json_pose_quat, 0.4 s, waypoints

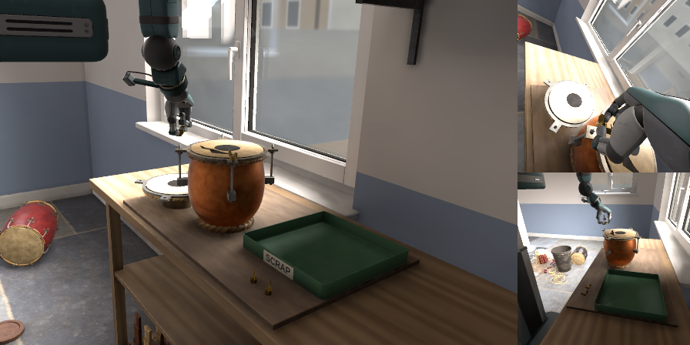R 419 319 1028, 0 0 -100, 77 64 0, 2, tips 18 34 106, 18 58 108, 6 44 63. Camera -34 -671 1274, 55 78 -30, 82 -57 4
{"arm": {"position": [0.419, 0.319, 1.028], "rotation": [0.001, 0.424, 0.906, 0.000], "gripper": 0.002, "thumb": [0.018, 0.034, 0.106], "index": [0.018, 0.058, 0.108], "middle": [0.006, 0.044, 0.063]}}

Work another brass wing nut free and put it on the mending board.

{"arm": {"position": [0.447, 0.172, 1.038], "rotation": [-0.001, 0.560, 0.829, -0.001], "gripper": 0.000, "thumb": [0.018, 0.039, 0.104], "index": [0.019, 0.052, 0.105]}}
